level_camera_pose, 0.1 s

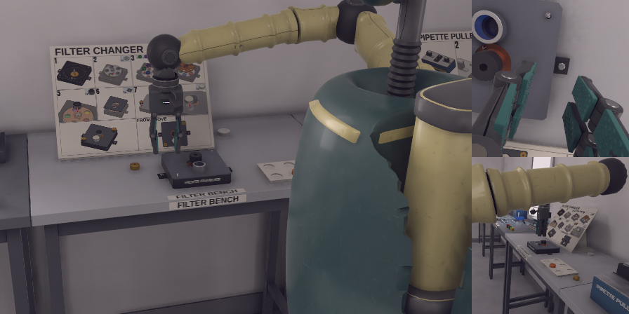R -146 632 1470, 1 100 0, -99 1 -14, 40. Base. Camera 717, 2 41 91, 100 -4 0
R463658618501600500401501486040 B500500500

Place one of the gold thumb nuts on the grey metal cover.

R452658621500600500400500494040
